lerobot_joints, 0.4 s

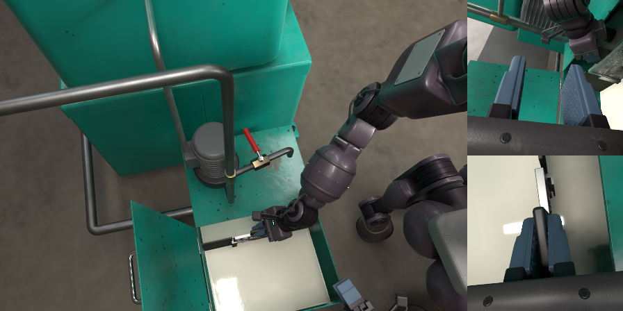R joints 43 30 -37 75 -30 -36 -103, 602 -201 308, 66 -1 -75, 0 -100 2, 10. L joints 86 36 -126 87 -99 -70 63, 448 9 461, 32 -95 5, -11 -9 -99, 38. Torso joints 32. Camera 727 12 1427, -8 -39 -92, -98 22 0
{"right_j1.pos": 43.2, "right_j2.pos": 29.5, "right_j3.pos": -37.1, "right_j4.pos": 75.1, "right_j5.pos": -29.7, "right_j6.pos": -36.3, "right_j7.pos": -103.4, "right_grip.pos": 10, "left_j1.pos": 86.4, "left_j2.pos": 36.3, "left_j3.pos": -126.1, "left_j4.pos": 86.9, "left_j5.pos": -98.9, "left_j6.pos": -69.7, "left_j7.pos": 63.1, "left_grip.pos": 40, "t1.pos": 31.6}

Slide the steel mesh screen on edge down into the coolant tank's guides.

{"right_j1.pos": 43.2, "right_j2.pos": 27.7, "right_j3.pos": -35.7, "right_j4.pos": 72.1, "right_j5.pos": -31.6, "right_j6.pos": -34.1, "right_j7.pos": -103.2, "right_grip.pos": 0, "left_j1.pos": 86.3, "left_j2.pos": 36.2, "left_j3.pos": -126.1, "left_j4.pos": 86.7, "left_j5.pos": -98.9, "left_j6.pos": -69.7, "left_j7.pos": 63.1, "left_grip.pos": 40, "t1.pos": 32.1}
